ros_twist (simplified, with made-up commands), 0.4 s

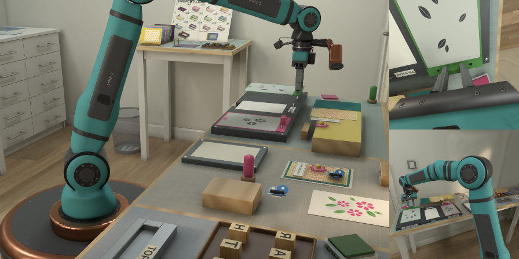R 119 726 65, 0 0 -100, -79 62 0, 27. Base. Camera 1437 -98 422, -90 30 -32, 32 95 0

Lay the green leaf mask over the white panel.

twist: {linear: {x: 0.179, y: -0.143, z: 0.003}, angular: {x: 0.00, y: 0.00, z: 0.00}}
gripper: {position: 0.017}
cmd_vel: {linear: {x: 0.000, y: 0.000}, angular: {z: 0.000}}
